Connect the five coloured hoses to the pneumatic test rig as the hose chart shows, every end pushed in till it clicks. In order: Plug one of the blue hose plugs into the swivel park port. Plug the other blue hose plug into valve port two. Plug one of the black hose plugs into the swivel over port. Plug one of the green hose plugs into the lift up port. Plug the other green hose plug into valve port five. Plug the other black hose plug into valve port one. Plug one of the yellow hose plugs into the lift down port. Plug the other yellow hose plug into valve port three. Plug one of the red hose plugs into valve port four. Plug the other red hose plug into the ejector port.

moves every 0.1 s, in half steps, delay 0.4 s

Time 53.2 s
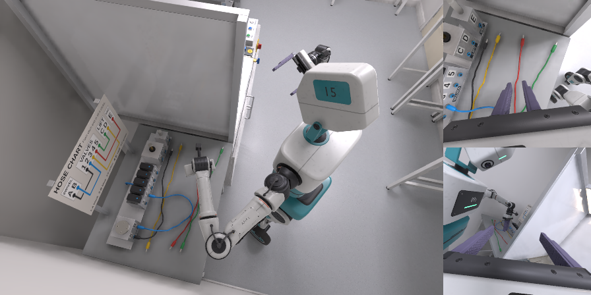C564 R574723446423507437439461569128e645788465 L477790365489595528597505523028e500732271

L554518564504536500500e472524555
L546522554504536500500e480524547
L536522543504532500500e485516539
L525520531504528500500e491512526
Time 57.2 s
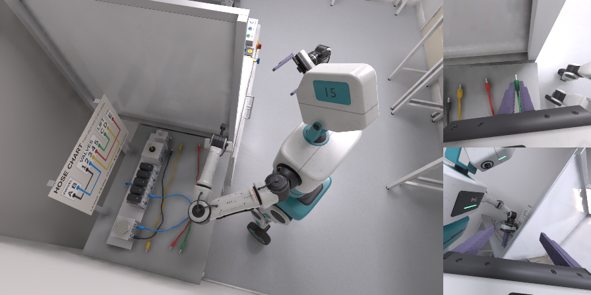C564 R574723446423507437440461569128e645788466 L499799398498594534599506490012e483745303

L441482482500464500500
L441488482500462500500
L441492480500462500500
L439494478500464500500
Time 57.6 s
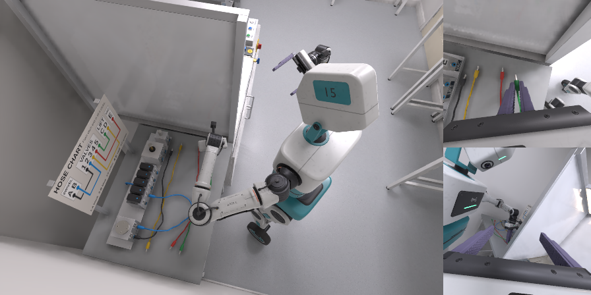C564 R574723446423507437440461569128e645788466 L488793395489594532598504520012e483742300

L437496480500464500500
L439502480500462500500
L443506482502462500500e500494500
L443508482502462500500
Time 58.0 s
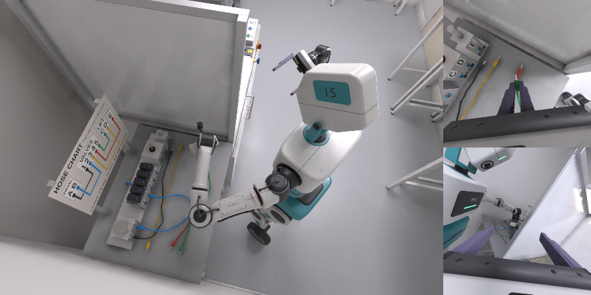C564 R574723446423507437440461569128e645788466 L475790391482594528588503547012e484741298

L445508482502464500500
L447514482500464500500
L449516484500462500500
L452516488502462500500
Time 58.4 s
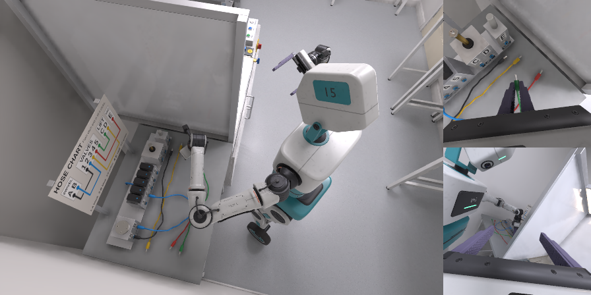C564 R574723446423507437440461569128e645788465 L461791387475594523571502570012e484740298

L456518490502464500500
L462518491500468500500
L466518495500472502500
L470518499500484502500
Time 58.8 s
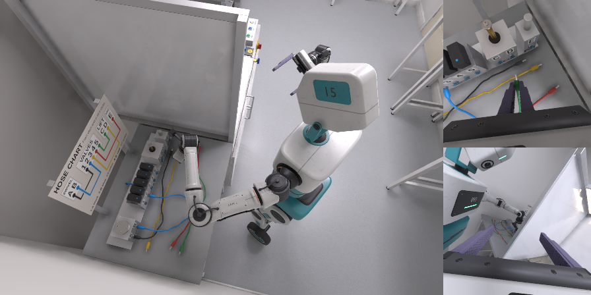C564 R574723446423507437440461569128e645788465 L449793383470594515548501588012e483741300

L474514501
L486508503
hold
L500500500
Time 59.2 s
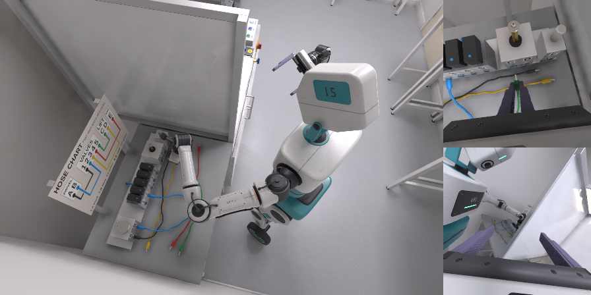C564 R574723446423507437440461569128e645788465 L440797381468594508525500597012e482743304

hold
L500500500500500498500
L500498500498498490500
L500496500497498482500
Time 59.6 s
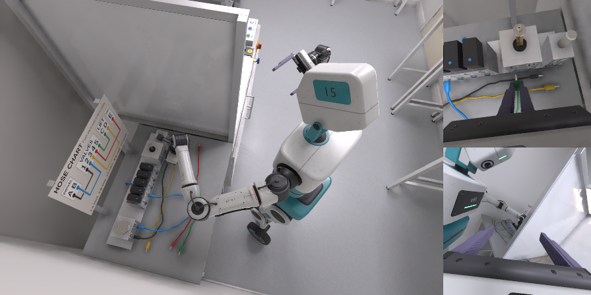C564 R574723446423507437440461569128e645788465 L437800382467594508523500597012e482744305

L500496498495500478500
L498498498495500478500
L496500500
L492500502500500496500
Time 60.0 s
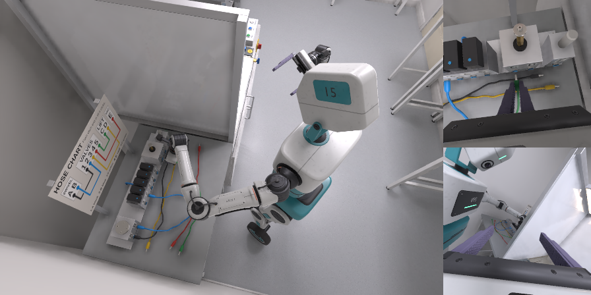C564 R574723446423507437440461569128e645788465 L437800382470595507522500597012e482744307

L490500502500500500500
L490500502
L488500502
L488500502
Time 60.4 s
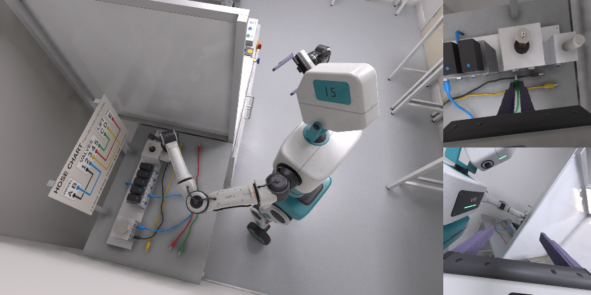C564 R574723446423507437440461569128e645788465 L436799381484599504522500598012e481743312

L484500503
L480500505
L476500505
L472502505
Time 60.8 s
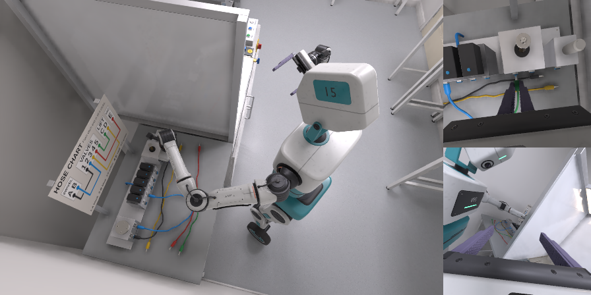C564 R574723446423507437440461569128e645788465 L435799382485599504522500597012e480743314

L468502505
L472506505
L474502505
L474500505
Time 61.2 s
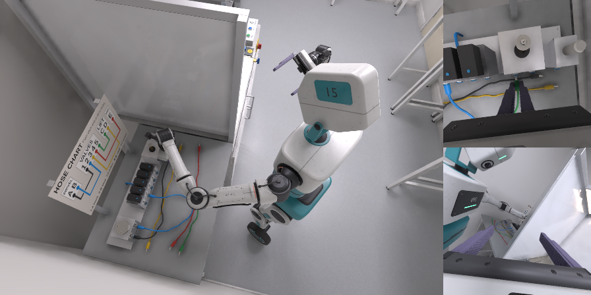C564 R575723446423507437440461569128e645788465 L435799382487599503523500597012e480743316

L476498505
hold
hold
L490498500
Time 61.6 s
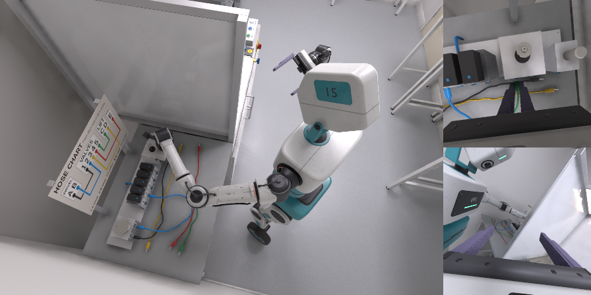C564 R575723446423507437440461569128e645788465 L432799383487599503523500597013e480743318

L496498500
L502498498
L504496498
L506496498
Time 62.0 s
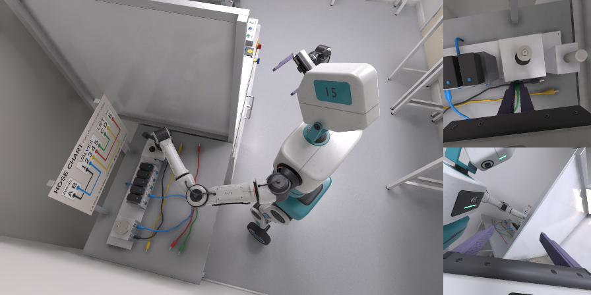C564 R574723446423507437440461569128e645788465 L431799383486599503523500597013e480743318

hold
hold
L504496498500500498516
L502496498
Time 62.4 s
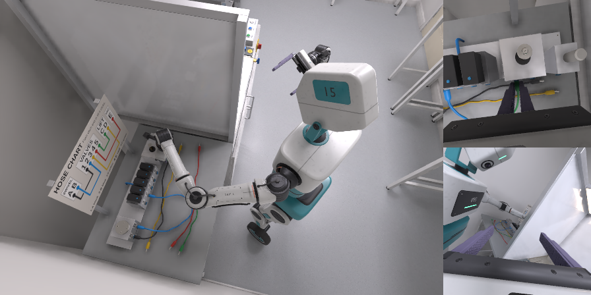C564 R574724446423507437439461569128e645788465 L431799383484599504522500597013e480743316

hold
hold
hold
hold
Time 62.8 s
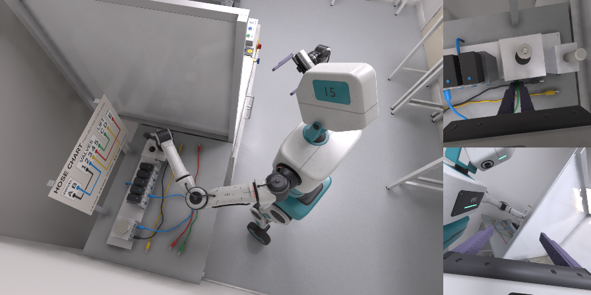C564 R574723446423507437439461569128e645788465 L431799383484599505522499597013e480743316

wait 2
L506490496
L514478487500498500500
L517474475500488502500
L517476463500478504500
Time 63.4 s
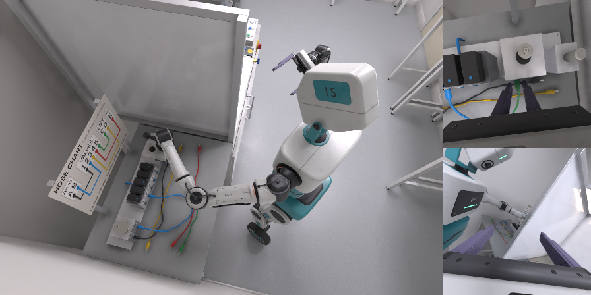C564 R574723446423507437439461569128e645788465 L431799383484599504522499597029e480743316

L520478447500470504500
L524478433502466502500
L525480419502466502500
L527484409500466504500
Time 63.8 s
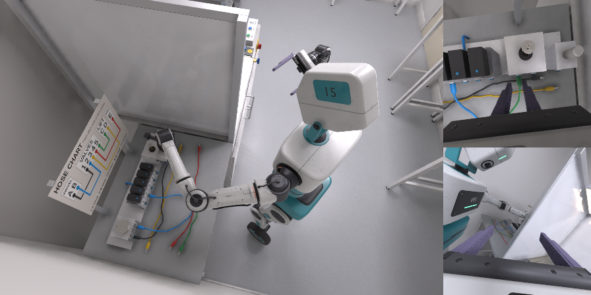C564 R574723446423507437439461569128e645788465 L434795380483599504518499598029e481742312

L528490403500466504500
L528492403500468502500
L528494401498470502500
L526496401498470502500
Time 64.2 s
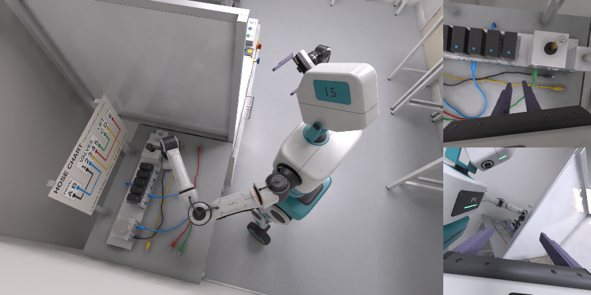C564 R574723446423507437439461569128e645788465 L438790365479598501494498600029e484740298

L526500401498470502500
L528502401498470502500
L528504401498470502500
L526504401498470502500e566474446
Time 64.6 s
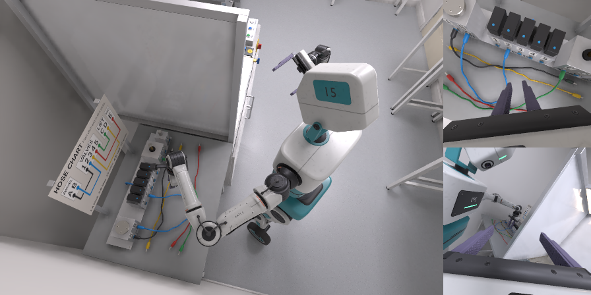C564 R574723446423507437439461569128e645788465 L444788344476597495470497595029e493736280

L528508401498470502500e568478451
L528512403498468502500e570478455
L527514405498466504500e565480466
L525516409496466504500e559482472
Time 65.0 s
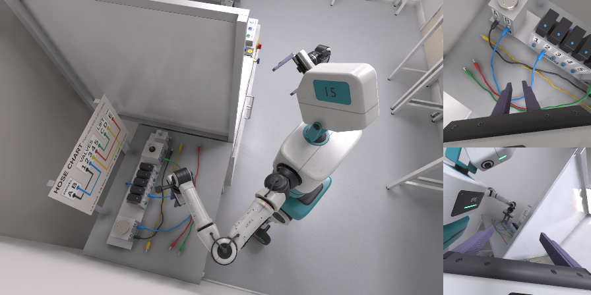C564 R574723446423507437439461569128e645788465 L450789321475596489448497586029e506729265

L523520419496466502500e549486478
L519524429496466502500
L514524445496468502500
L509522462496472502500
